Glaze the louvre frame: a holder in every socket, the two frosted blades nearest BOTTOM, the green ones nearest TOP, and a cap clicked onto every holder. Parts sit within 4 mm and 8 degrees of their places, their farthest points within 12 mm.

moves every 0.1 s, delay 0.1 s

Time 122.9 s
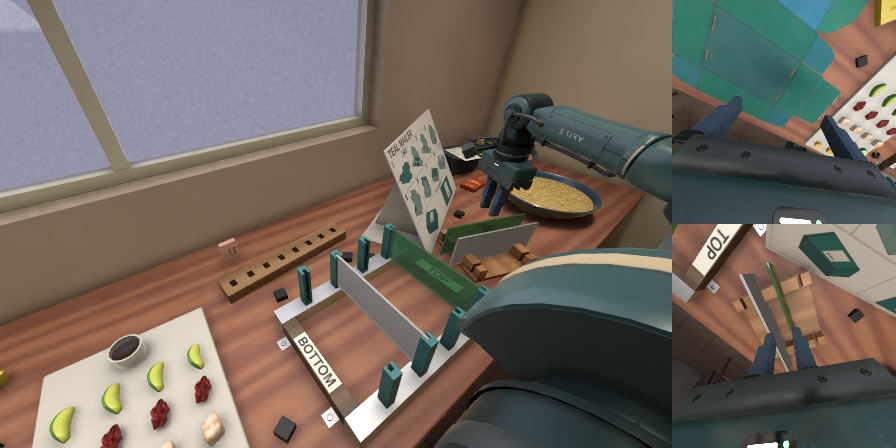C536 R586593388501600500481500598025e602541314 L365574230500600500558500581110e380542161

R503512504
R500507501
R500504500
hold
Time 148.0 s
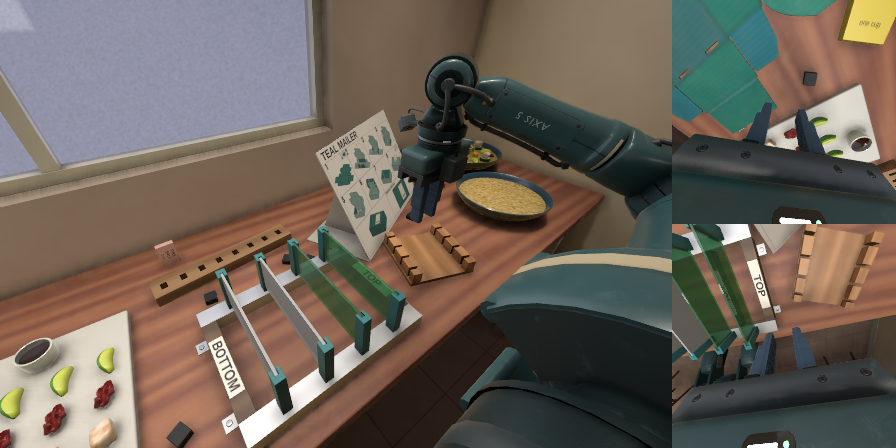C536 R534574355500600500581500559025e597543320 L343602272500600500515500599034e369542200

L485523527500491501500
L490518517500494501500
L496514508
L499509502
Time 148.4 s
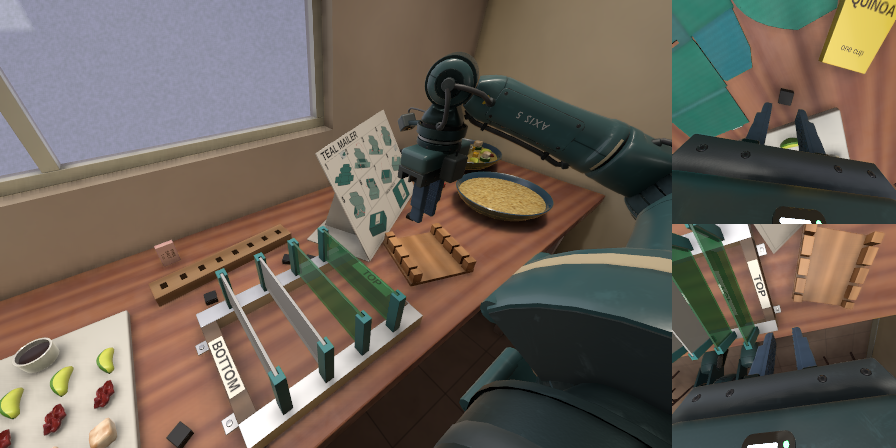C536 R534574355500600500581500559025e597543320 L337611282500600499503501600034e371547216

L499505500
hold
hold
hold
L500506500
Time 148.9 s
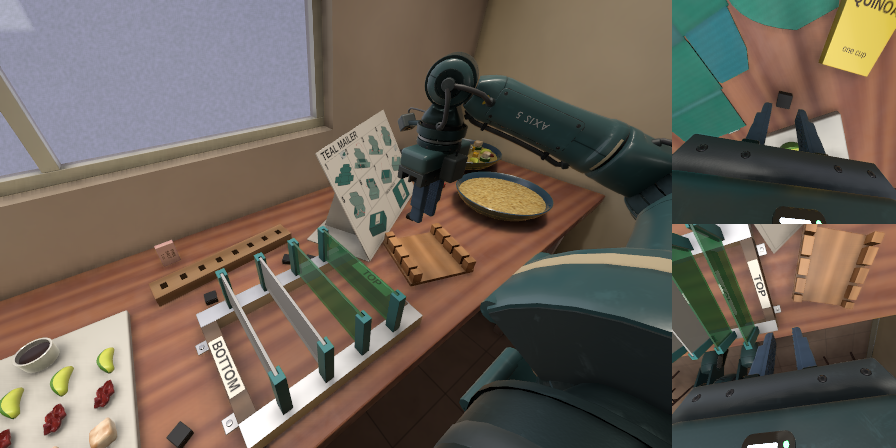C536 R534574355500600500581500559025e597543320 L337613282500600500503500600034e371547216

L499513500500499500500
L499520500
L500523500
L500520500
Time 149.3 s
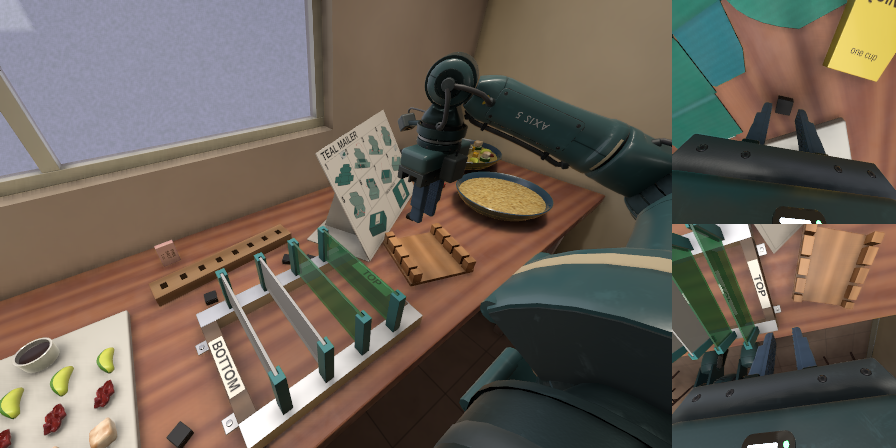C536 R534574355500600500581500559025e597543320 L337619282500600500502500600034e371549217

L501514500
L500507500
L500503500
hold
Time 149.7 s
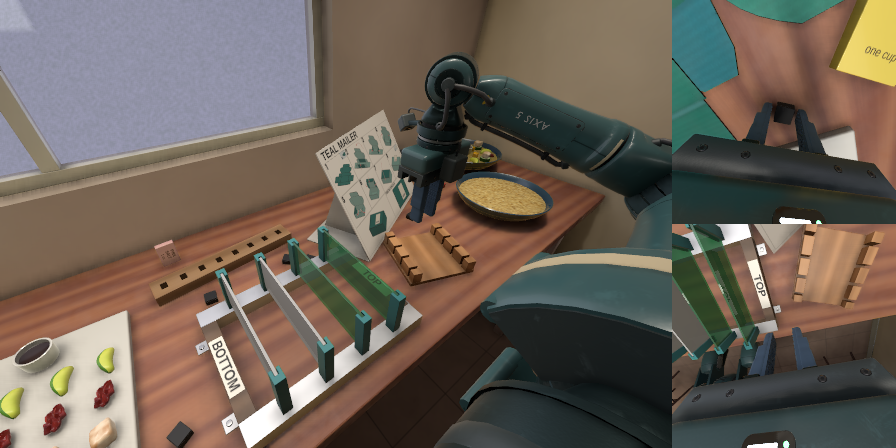C536 R534574355500600500581500559025e597543320 L337624282499600500502501600034e371552218

L500500500500500500466
hold
hold
hold
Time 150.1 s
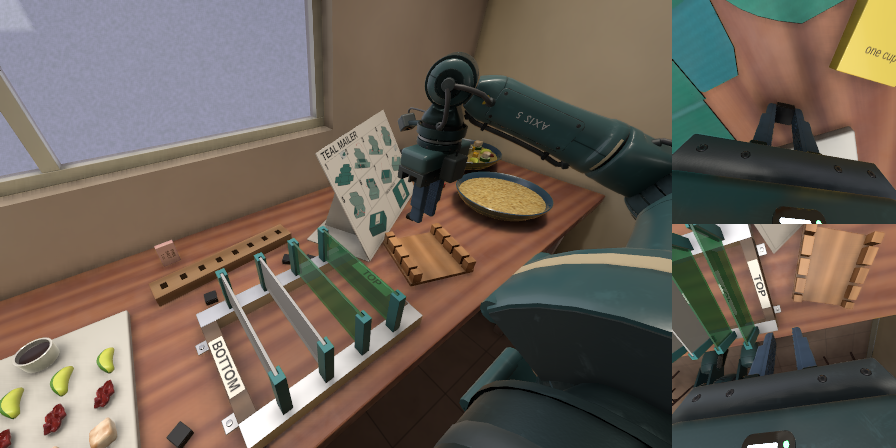C536 R534574355500600500581500559025e597543320 L337624282499600499502501600023e372552218

hold
hold
L500490500
L501479501
L507465504500502500500
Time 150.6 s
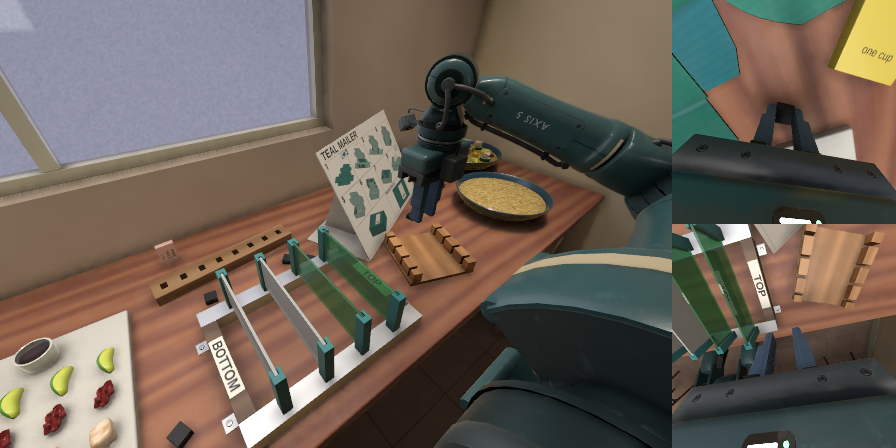C536 R534574355500600500581500559025e597543320 L337620282499600500502500600023e371551217

L516458509500504500500
L527459516500506500500
L537466521500509500500
L544475524500511500500
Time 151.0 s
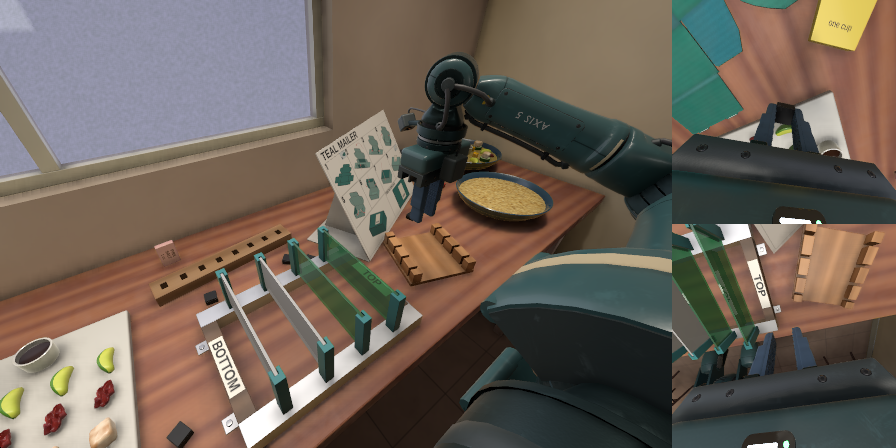C536 R534574355500600500581500559025e597543320 L345605287499600500509500600023e371545216

L547481526500512499500e504488516
L548485527500512499500
L548487528500512500500
L549490528500512500500
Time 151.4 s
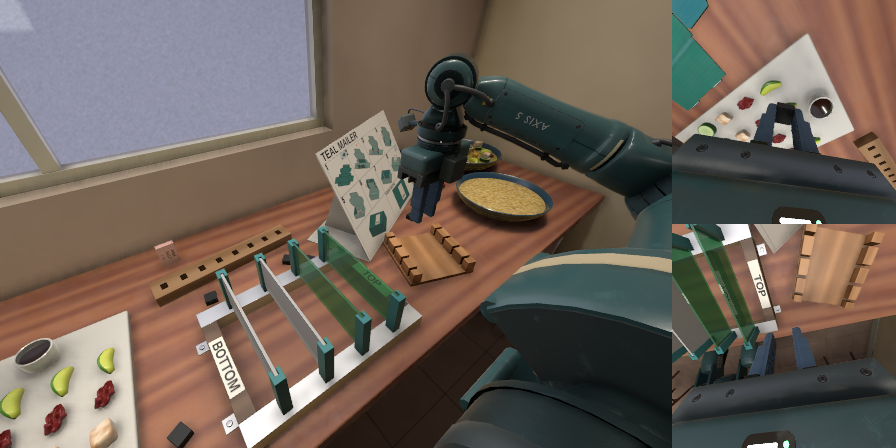C536 R534574355500600500581500559025e597543320 L365597298499600500526500597023e372540222

L550491528500512500500
L550492527500512499500
L549491527500512499500
L548492528500512500500
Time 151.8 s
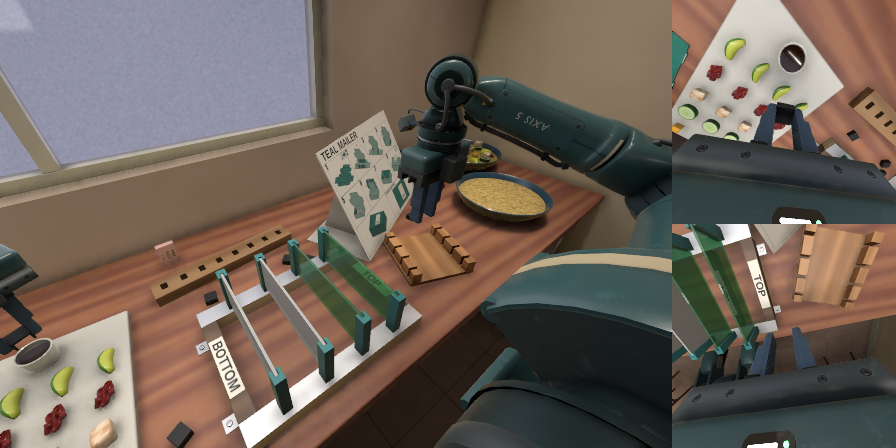C536 R534574355500600500581500559025e597543320 L386593310500600500543500590023e377539234

L548492528500512500500
L549492528500512500500
L549492528501512500500
L550492528501512500500
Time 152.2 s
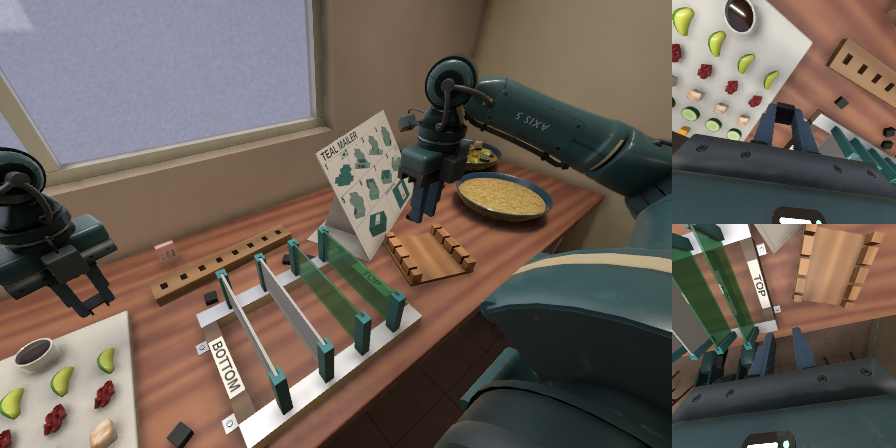C536 R534574355500600500581500559025e597543320 L407590322499600500558501581023e386537248

L549492528500512500500
L549492528500513500500
L548492527500512500500
L545494525501511500500
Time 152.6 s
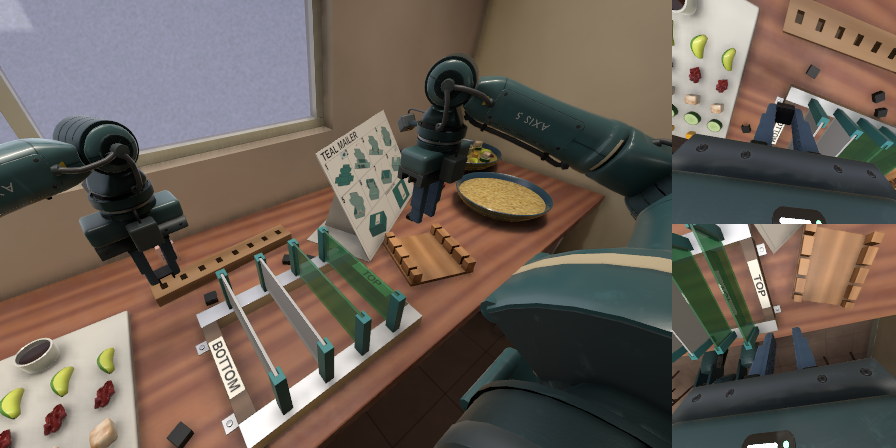C536 R534574355500600500581500559025e597543320 L428586333499600500572501569023e400536262

L539497522501510500500
L526502515501507500500
L514507508
L505508503500501499500
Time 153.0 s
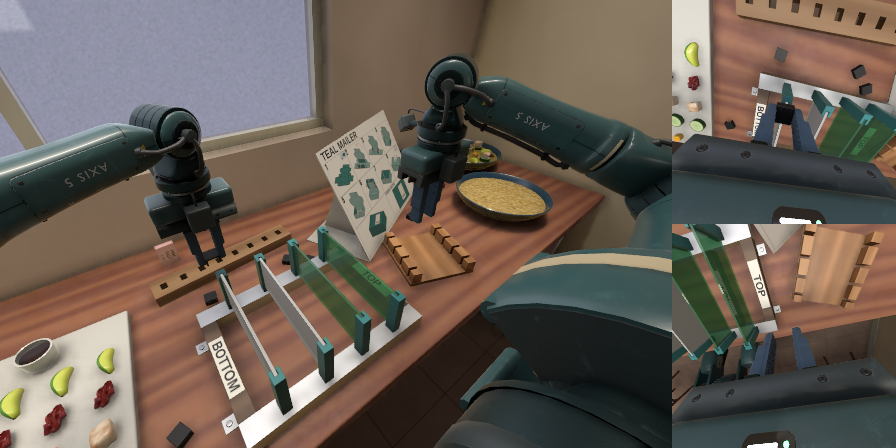C536 R534574355500600500581500559025e597543320 L442586341499600501580501560023e415535271

L501506501
L500503500500500500500
hold
hold
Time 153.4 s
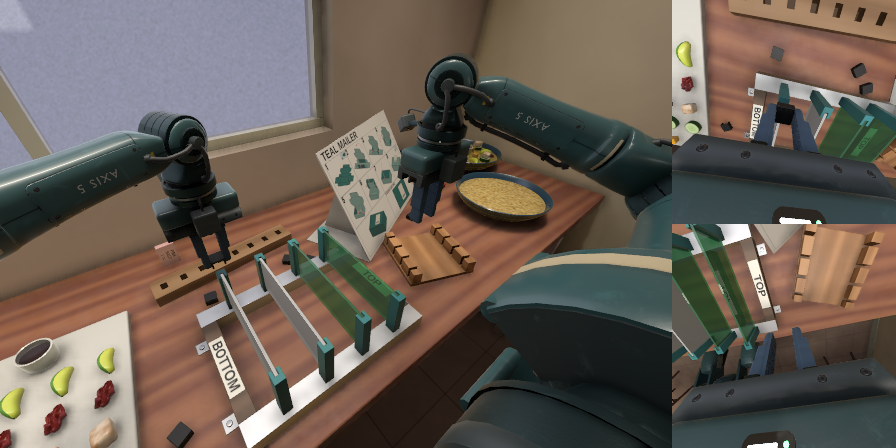C536 R534574355500600500581500559025e597543320 L443588342499600501580500559023e417537272

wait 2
L499509501
L498518502
L499521501499501500500
L500518500
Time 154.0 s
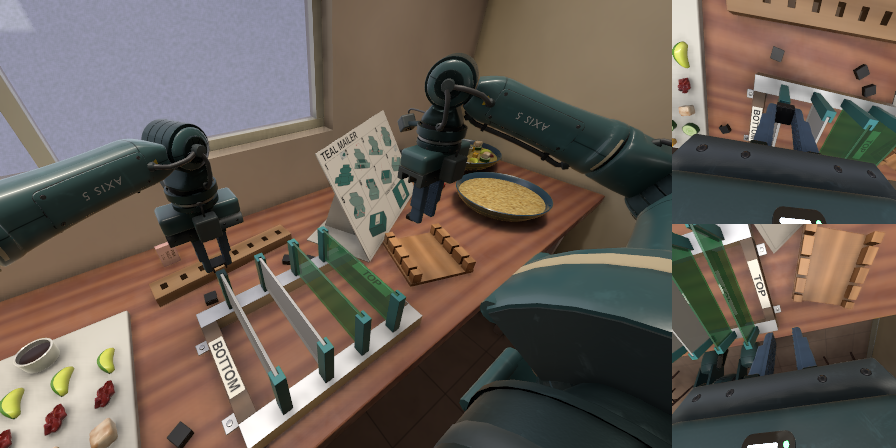C536 R534574355500600500581500559025e597543320 L443592342499600500580500559023e417539272

L501517499500500500500
L500515499
L500513500
L499514500
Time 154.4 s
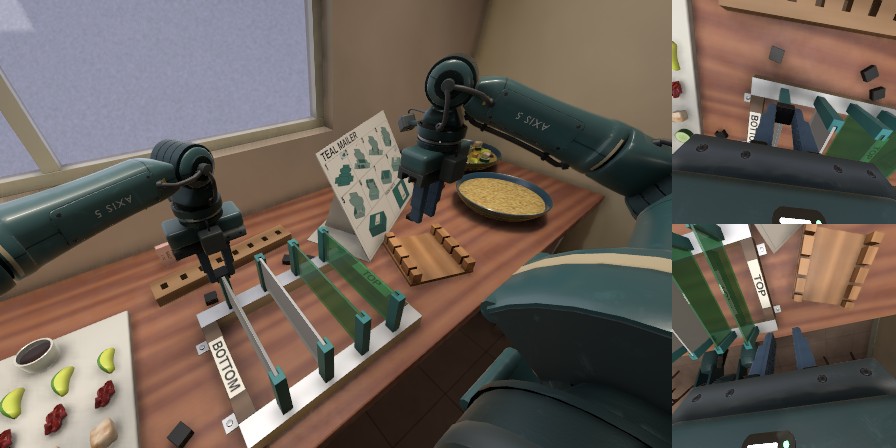C536 R534574355500600500581500559025e597543320 L443597342499600500581500559023e417542273

L499515500
L500514500
L500508500
L500503500
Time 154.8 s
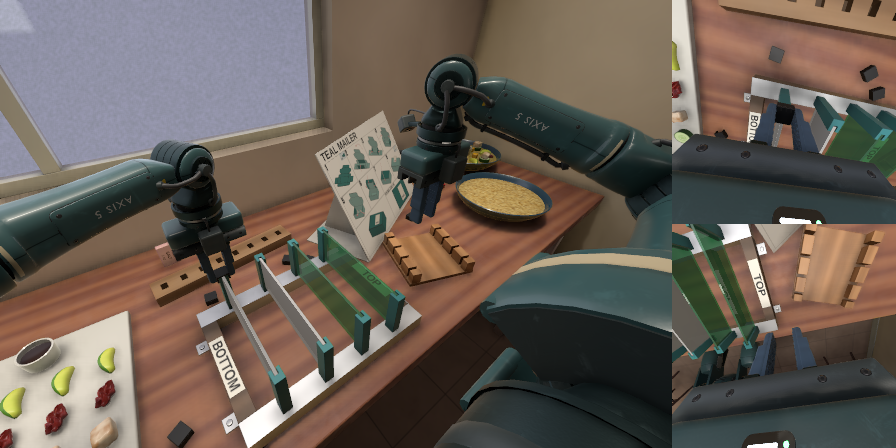C536 R534574355500600500581500559025e597543320 L443597343499600500581500559023e417542273

L500502500
hold
L500501500
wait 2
L500499500
L500498500
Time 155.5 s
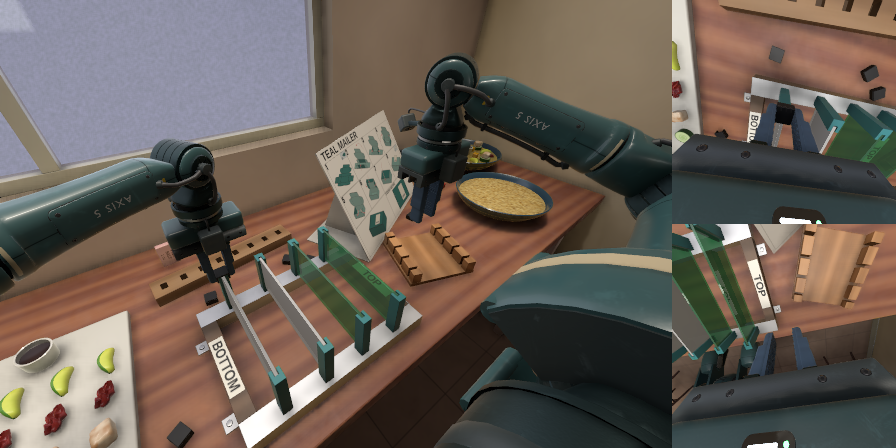C536 R534574355500600500581500559025e597543320 L443597342499600500581501559023e417541272

L500497500
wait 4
L500499499500500500512
L500501499
hold
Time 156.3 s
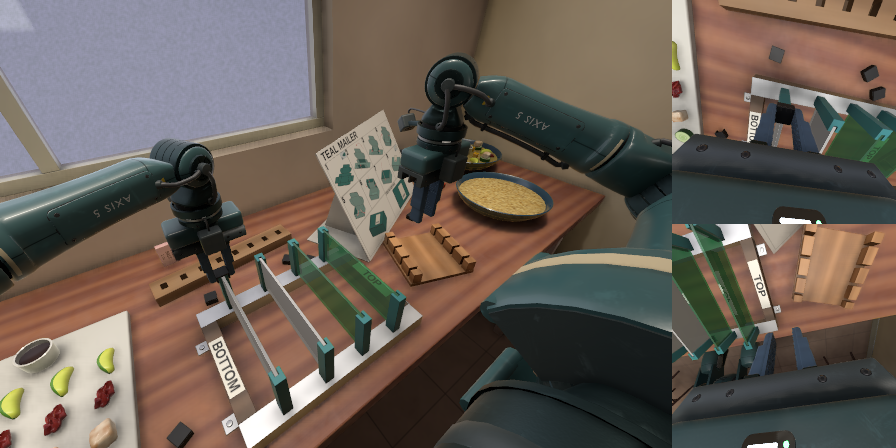C536 R534574355500600500581500559025e597543320 L443597342499600500581500559027e417541272

L500501500
L500500500
L500497500
L500491500
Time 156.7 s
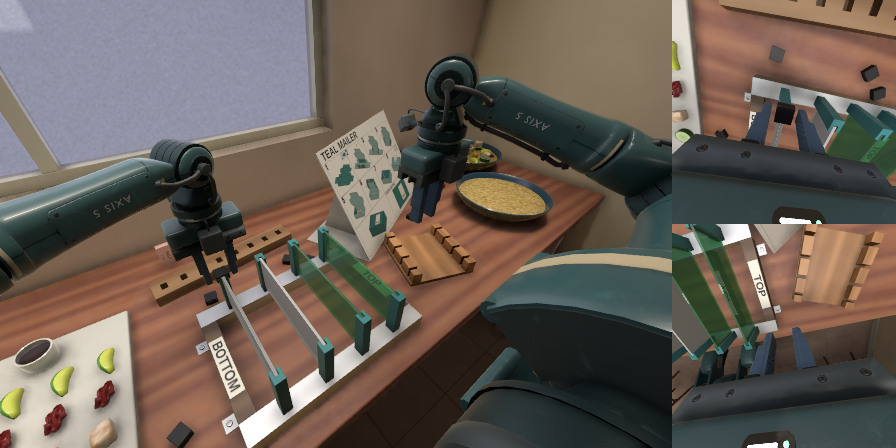C536 R534574355500600500581500559025e597543320 L443597342499600500581501559035e417541272

L499485498
L492484489500499500500
L484486478500498500500
L476489467500497500500e459488475
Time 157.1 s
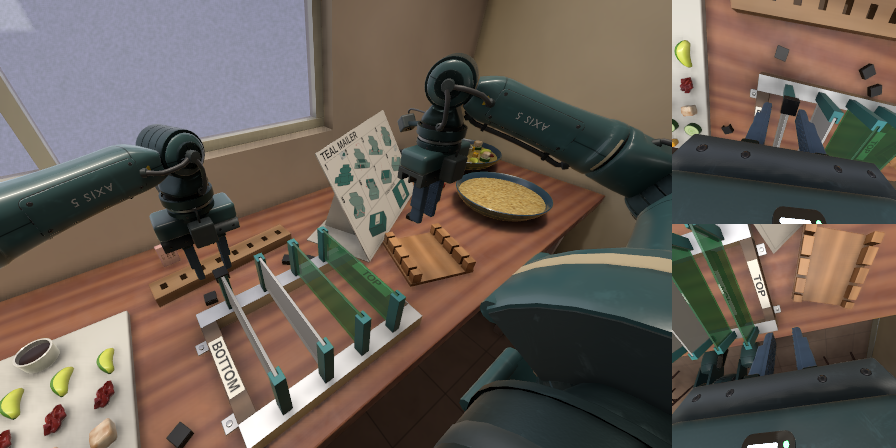C536 R534574355500600500581500559025e597543320 L441591339499600500580501560035e414539271

L472491460500496500500e455490469
L470493456500496500500e455493464
R498500500500500500510 L469493455499497500500
R492503502500497500500 L469494456499497500500
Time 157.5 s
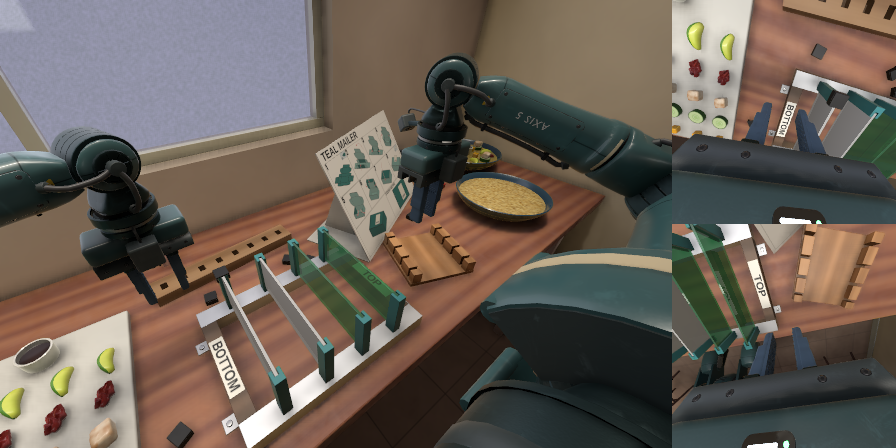C536 R534574355500600500581500559025e597543320 L429587322499600501577500564035e396535258

R482505504500494499500 L469494456499496500500
R469509508500489498500 L469494456499496499500
R457512511500485498500 L469494456499497499500
R450514513500483499500 L468494456500497500500
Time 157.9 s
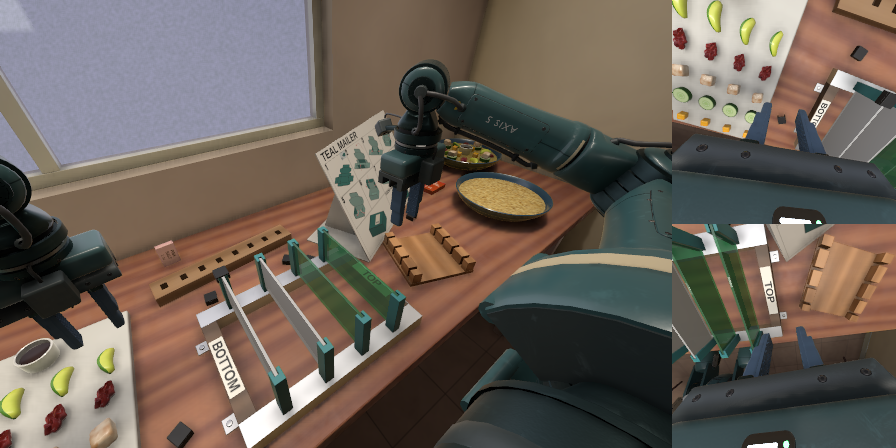C536 R525577357501600500573499568035e591544326 L416585303500600500574500568035e381534241

R449515514500482499500 L469493457500496500500
R448515515500482498500 L469493456499496500500
R448515517500482498500e452499522 L469494456499497500500
R448515519500482499500e451496518 L469494457499497500500e492499449
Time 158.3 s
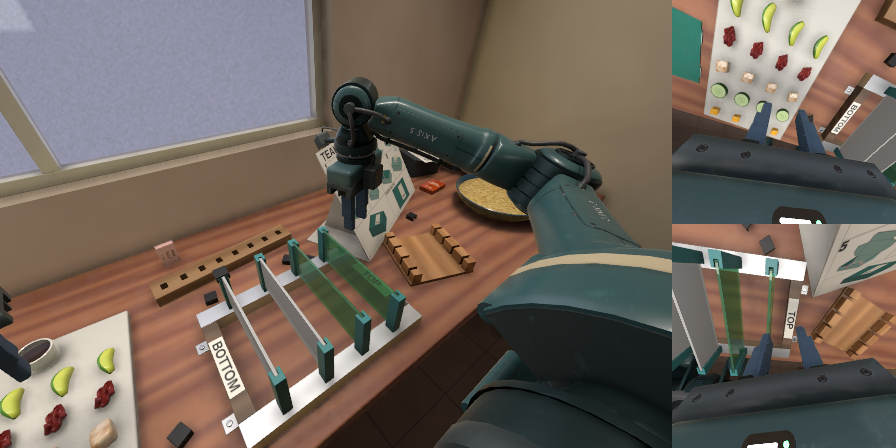C536 R502583363504600499553498585035e572549338 L403582284500600500570500572035e372534219

R450514520500482499500 L470493456499496500500
R451516522499482499500 L470493456499496500500
R452518524499482499500 L469494457500497500500
R456525523500484499500 L469494457500497500500
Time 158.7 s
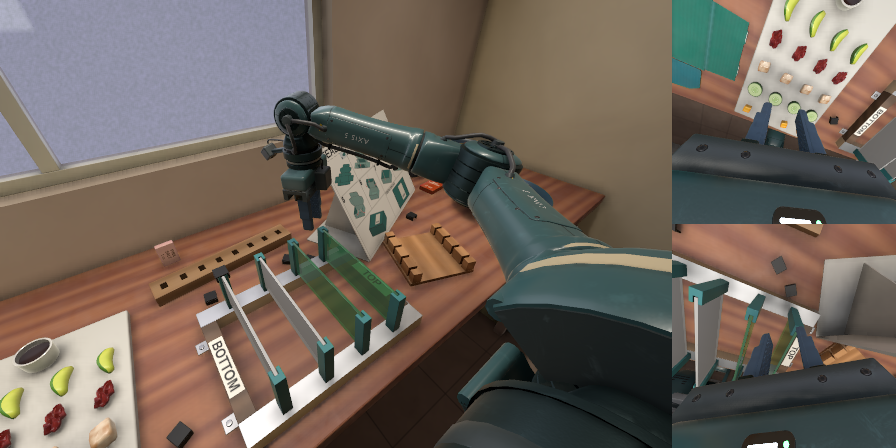C536 R481590372507600499528499596035e550548345 L390579266500600500566500575035e370535197

R463533520500486500500 L469493457499496500500
R474539515500490500500 L470493457499496500500
R485541510501494500500 L470493457499496500500
R493534505 L470494458500497501500
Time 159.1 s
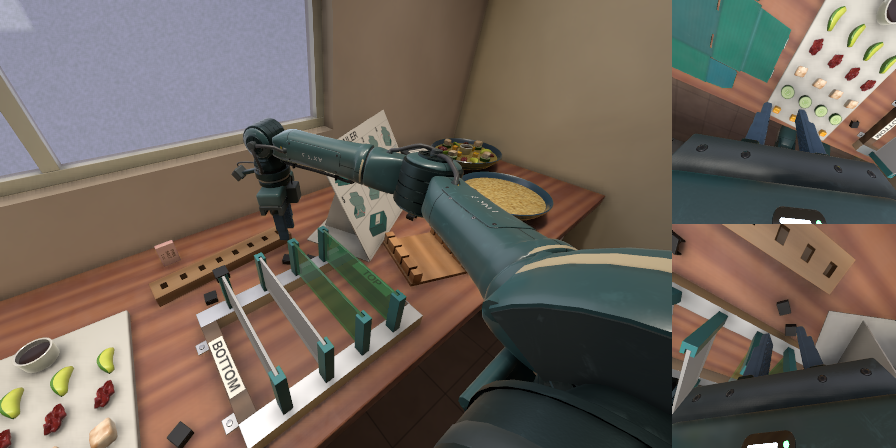C536 R467604379509600499511500599035e531552345 L377576247500600500562499578035e373538177

R498522502 L472494461500497501500
R500512501 L479495469
R501507501 L486497479499498500500
L493499490
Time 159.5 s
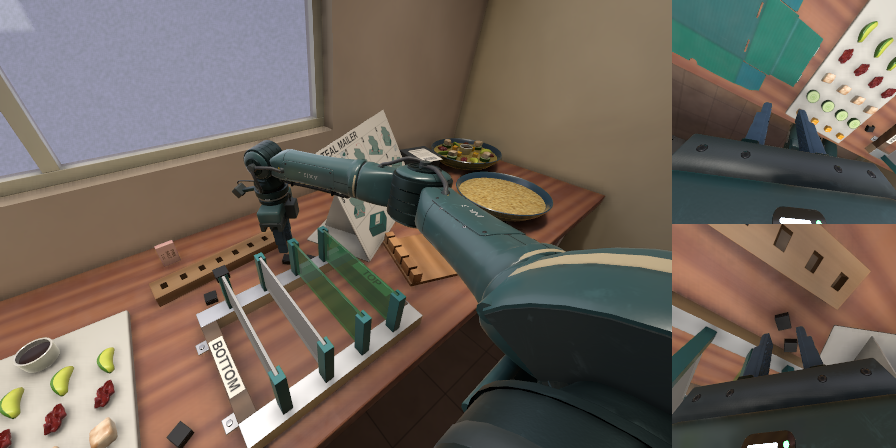C536 R466613379508600500509499600035e528556344 L366574232500600501559500581035e379541163

hold
hold
hold
R500506500
R500512500
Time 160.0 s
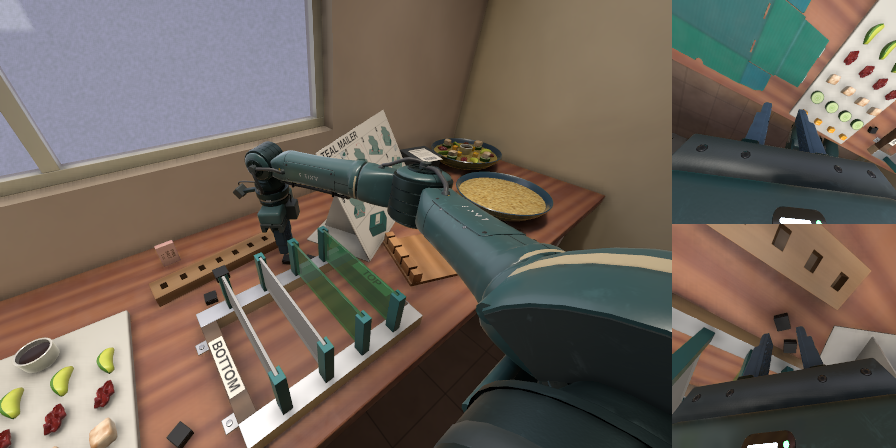C536 R466614379508600500509499600035e528557344 L365574231500600500558500581035e380542161

R500520500
R501523500
R500520500
R500514500
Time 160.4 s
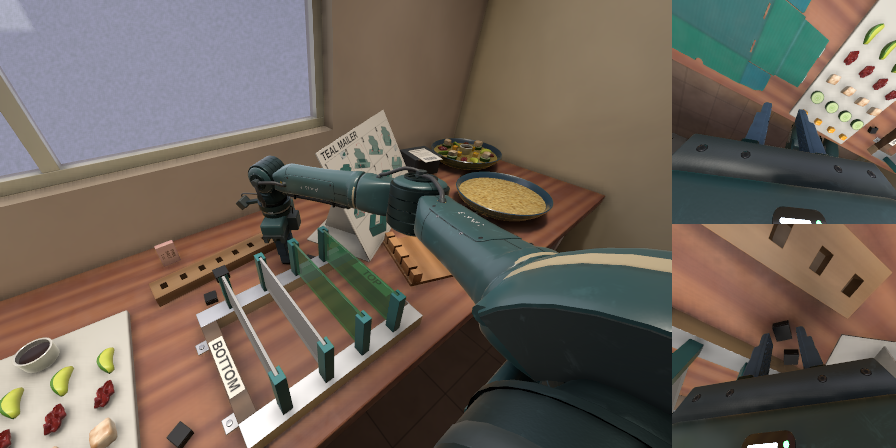C536 R466622379508600500509499600035e528560343 L365574231500600500558500581035e380542161

R500508500
hold
hold
R500499499500500500466
hold
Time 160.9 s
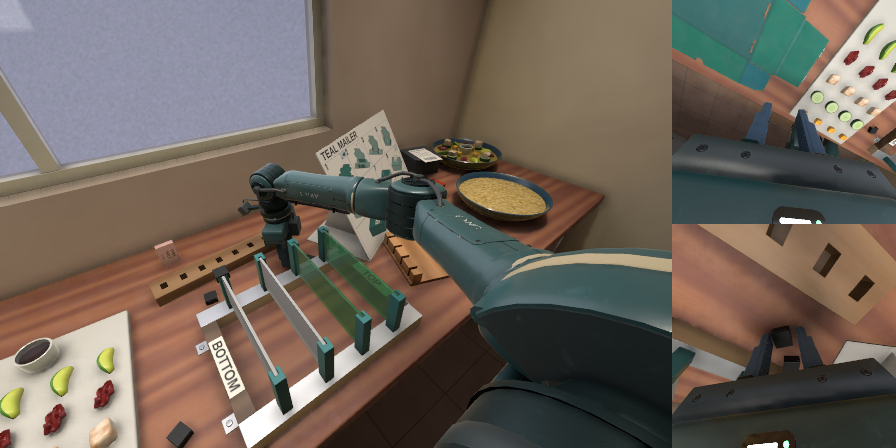C536 R466625379508600500509499600035e528562343 L365574231500600500558500581035e380542161

R500500500
hold
hold
hold
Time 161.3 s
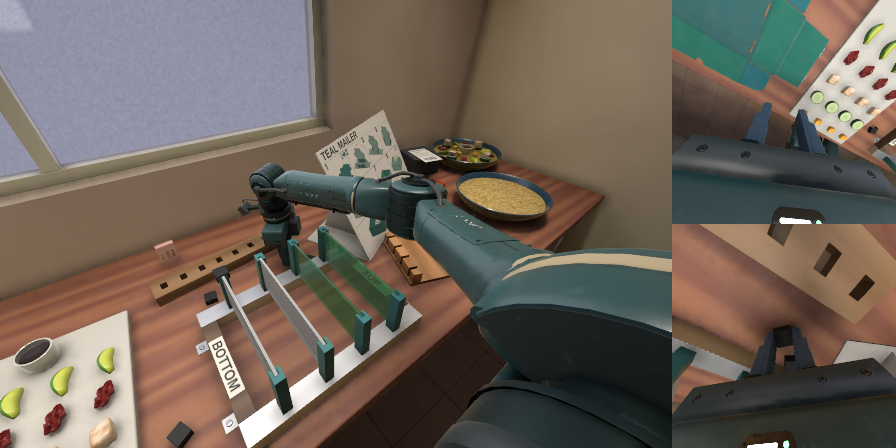C536 R466625379508600500509499600023e527562343 L365574231500600500558500581035e380542161

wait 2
R500491500
R499481500
R499466499500502500500
R499457496499504500500
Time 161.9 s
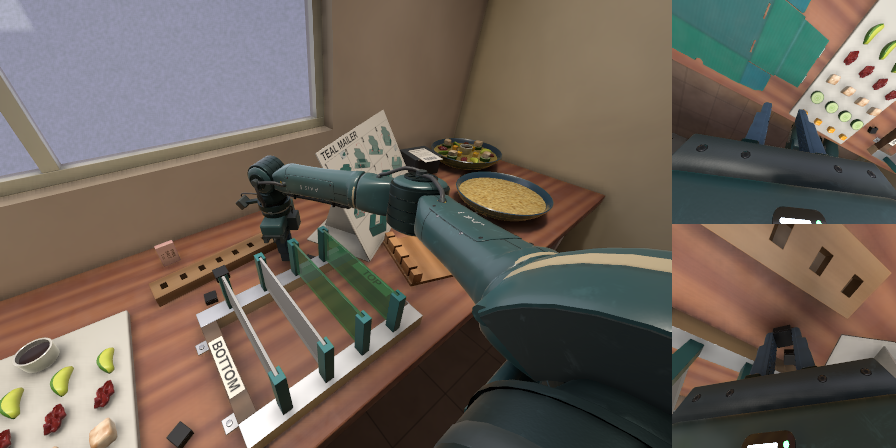C536 R466617379508600500510499599023e528558344 L365574231500600500558500581035e380542161

R498451491499508500500
R496453486500512500500
R495461482500515500500
R495470480500517500500
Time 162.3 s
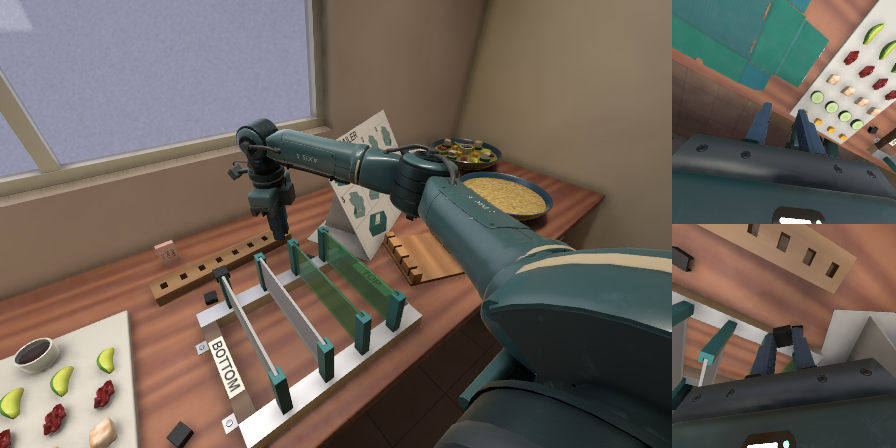C536 R465599375508600499523499597023e529552345 L365574231500600500558500581035e380542161

R495479479500518500500
R494484479500519500500e503491500
R494488480499519500500e503489500
R494490480499519500500e500490501
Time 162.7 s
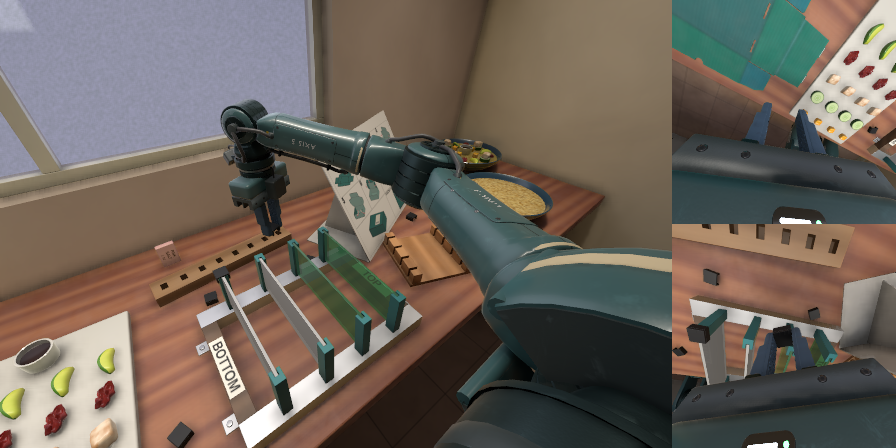C536 R462591366506600497549499587023e530549345 L365574231500600500558500581035e380542161

R494491479499519500500e501492501 Le500504500
R494491479500518500500e501491501
R494492480500518500500e500491499
R495497481499518500500
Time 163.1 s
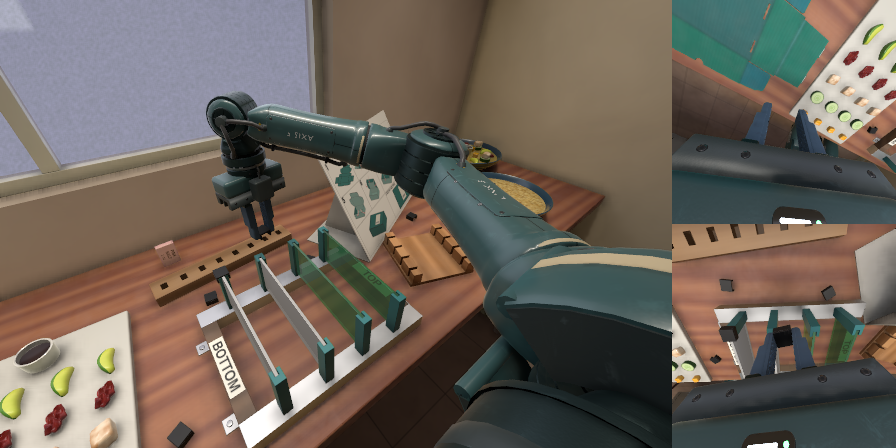C536 R460587357505600495570500571023e530544345 L365574231500600500558500581035e380542161

R496501486499513500500
R498506492500507500500
R499507497
R500505499
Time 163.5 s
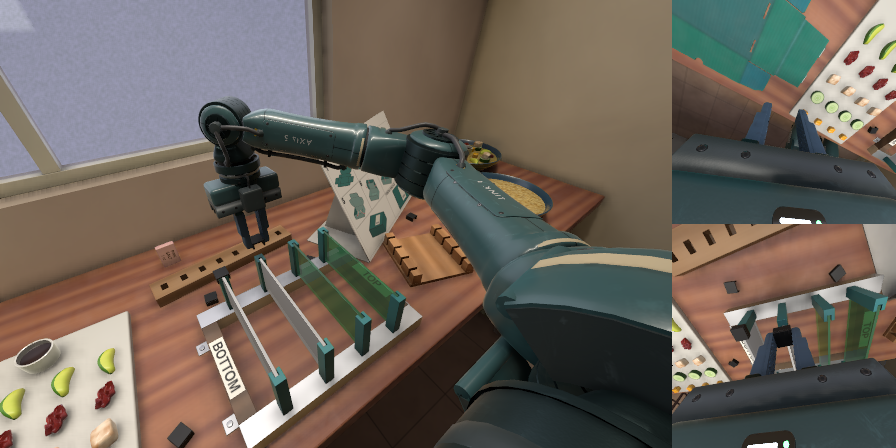C536 R458588352504600494581500559023e530545345 L365574231500600500558500581035e380542161

R500502500
hold
hold
R500510500500501500500
R500519499500502500500
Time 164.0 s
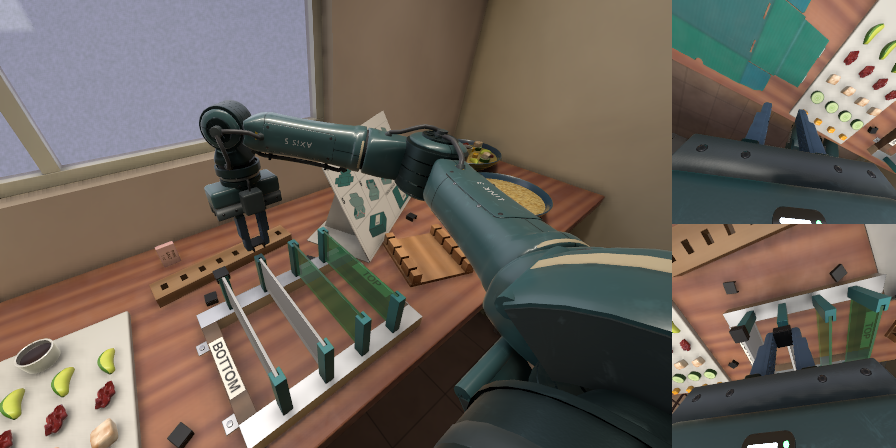C536 R458589352504600494581500559023e530545345 L365574231500600500558500581035e380542161

R500521499
R500518499
R501517499
R501515500
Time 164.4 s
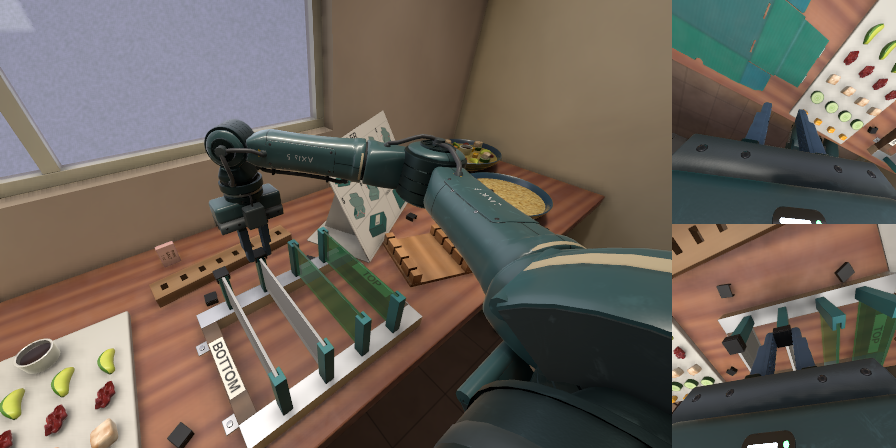C536 R458598352504600494582501558023e531549345 L365574231500600500558500581035e380542161

R500514501
R500515501499500499500
R500516501
R501515500
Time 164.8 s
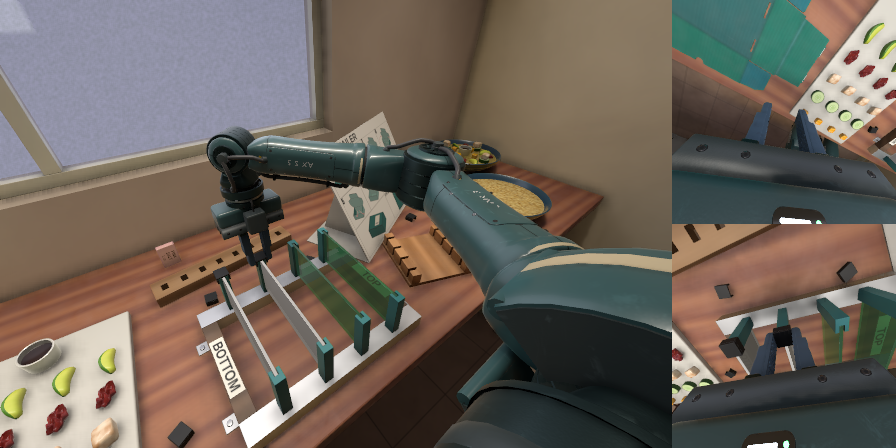C536 R458598352504600494582501558023e531550346 L365574231500600500558500581035e380542162

R501509501500499500500 L499500502
R501504501
R501502501
R500502500500499500500
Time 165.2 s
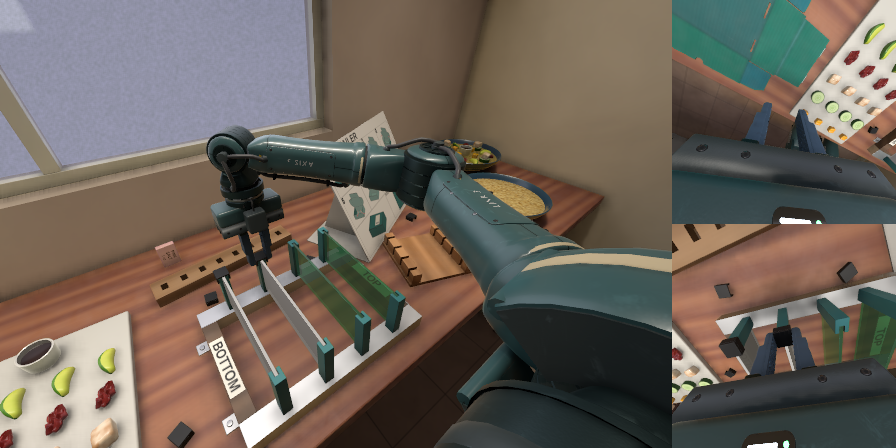C536 R458598352504600493581501558023e531549346 L365574231500600500558500581035e380542161

R500502500
hold
hold
R500500500
R500498500
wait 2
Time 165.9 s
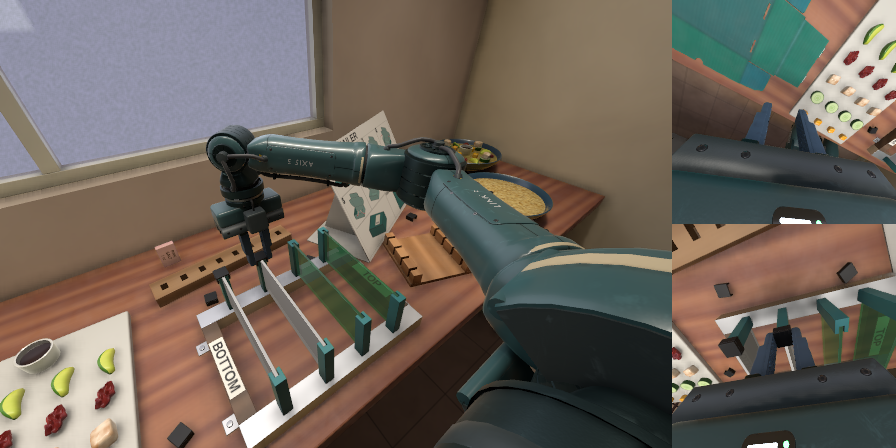C536 R459598352504600493581501559023e531549345 L365574231500600500558500581035e380542161

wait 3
R500500500500500500512
R500501500
hold
R500501500
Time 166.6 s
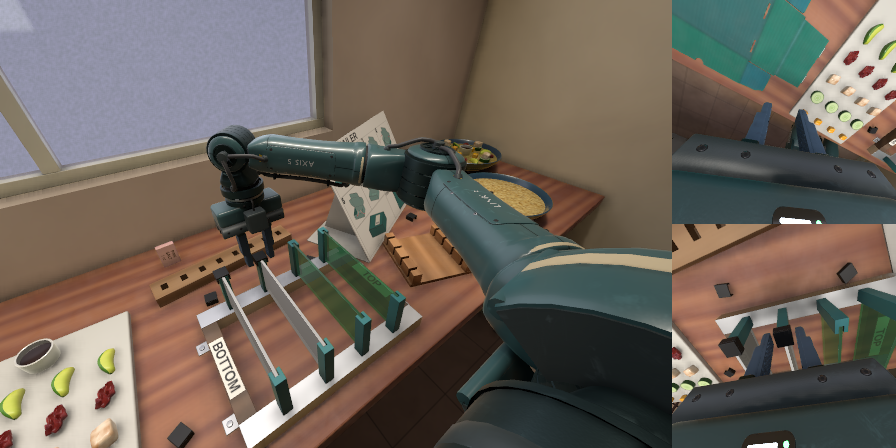C536 R459598352504600493581501559035e531549345 L365574231500600500558500581035e380542161

R500500500
R500497500
R500491500
R499486501500498500500
R493488505500491500500
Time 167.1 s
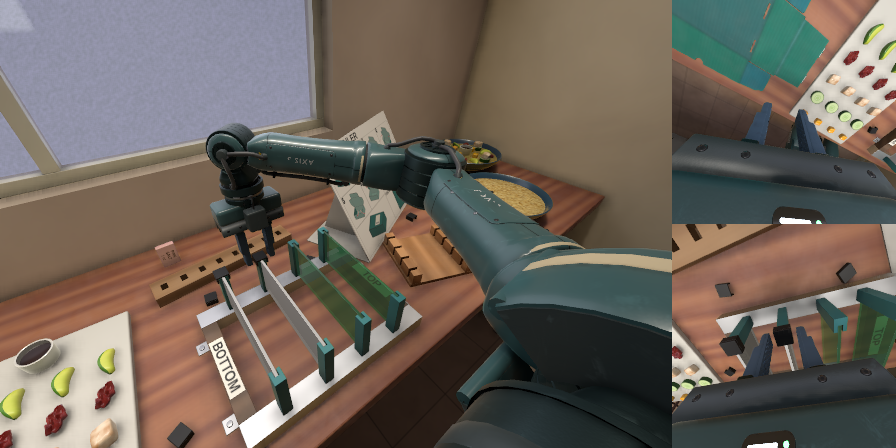C536 R459596352504600493581501559035e531549345 L365574231500600500558500581035e380542161

R486495509500482501500
R479503512501473501500
R474508513501466501500
R471511507501463501500
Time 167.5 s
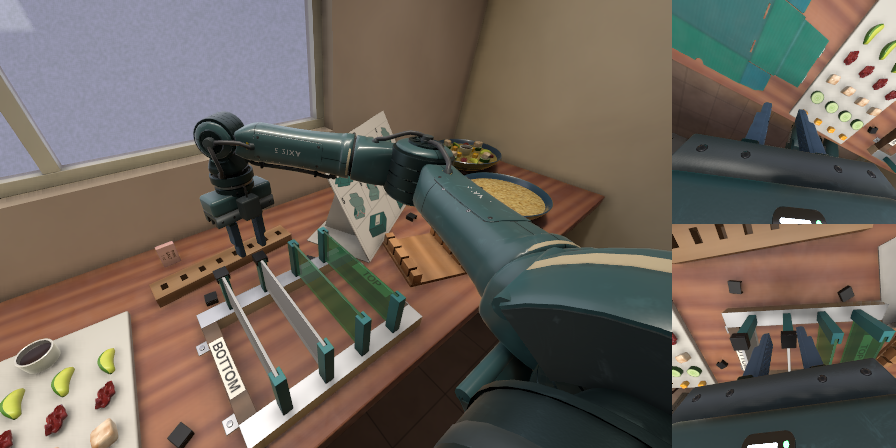C536 R453594355505600495564501576035e525547345 L365574231500600500558500581035e380542161

R471512500501461501500
R472512494501460501500
R473512490501460500500
R473515487501461499500
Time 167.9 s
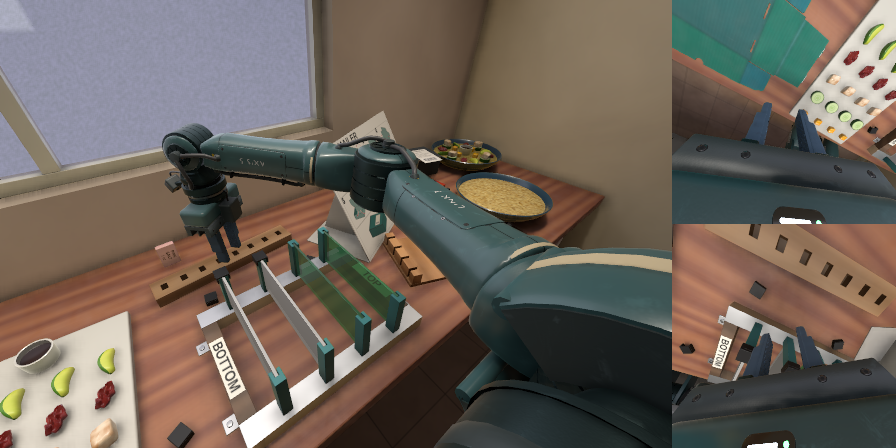C536 R441599356506600499513500599035e512548341 L365574231500600500558500581035e380542161

R474518486501462499500
R479522489500469499500
R486524493500478499500
R492522496500488500500 L500500500
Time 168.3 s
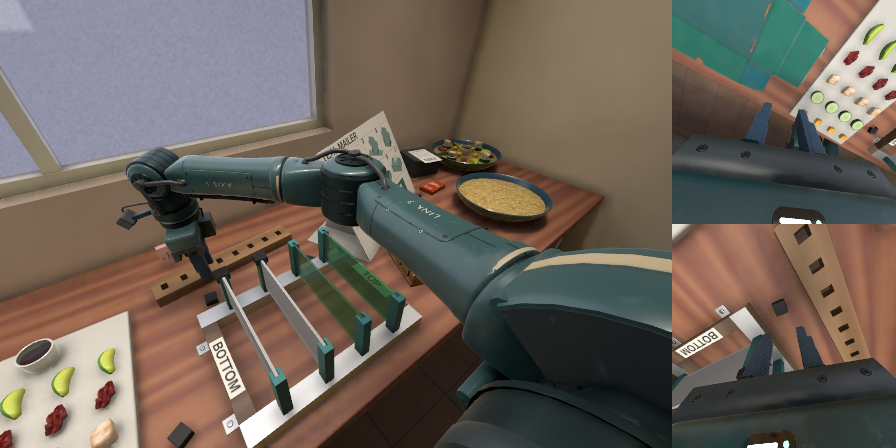C536 R431606350507600503461500592035e501550336 L365574231500600500558500581035e380542161

R497516498
R500509500
R500505500
R500503500
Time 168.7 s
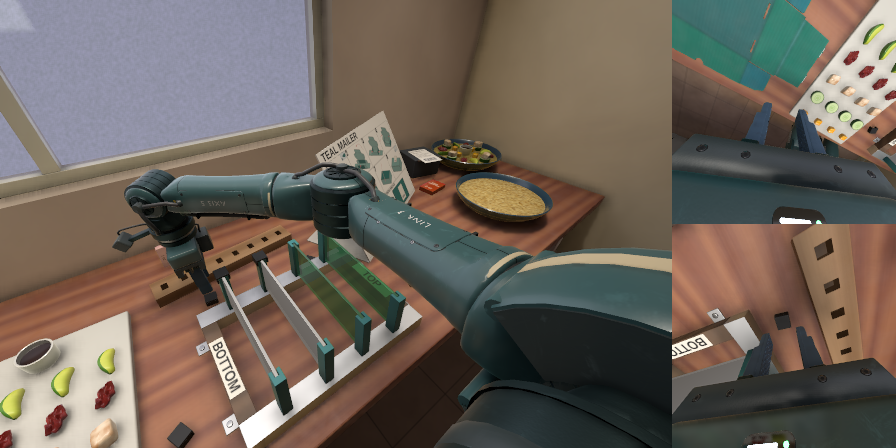C536 R428613349507600504451500587035e499553334 L365574231500600500558500581035e380542161

R500501500
hold
hold
R500506500
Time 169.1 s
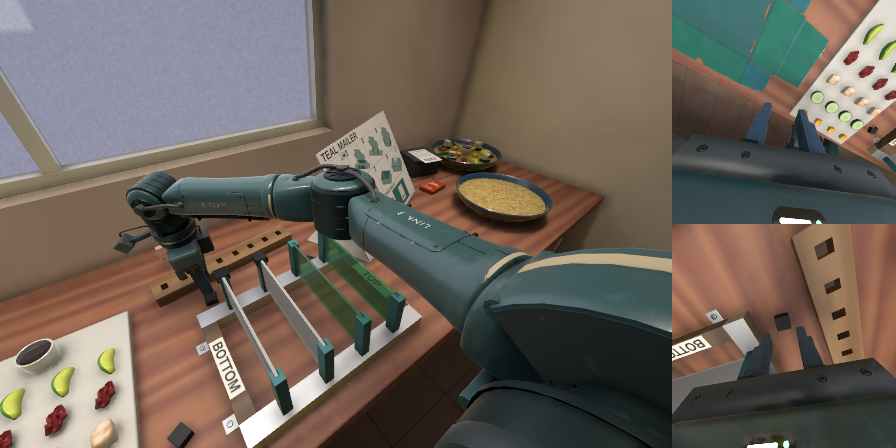C536 R428614349507600504452500588035e499554334 L365574231500600500558500581035e380542161

R500513499
R500520499
R500522500
R500520500
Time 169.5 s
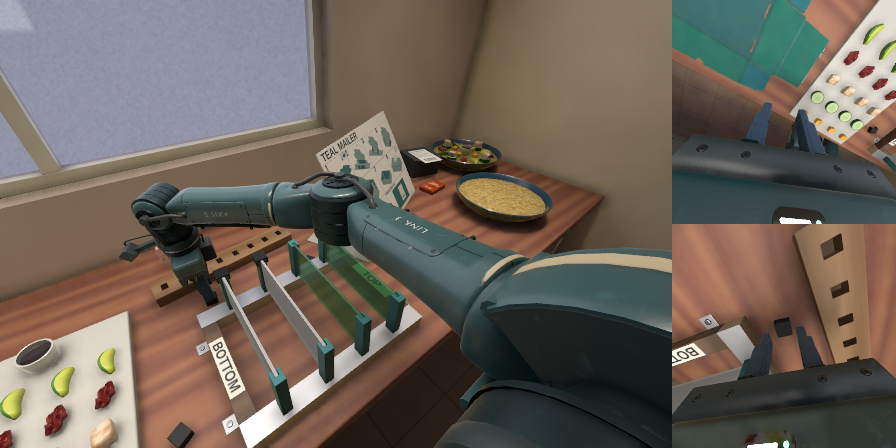C536 R428621349507600504452500588035e499557333 L365574231500600500558500581035e380542161

R500514500
R500507500
R500503500
hold
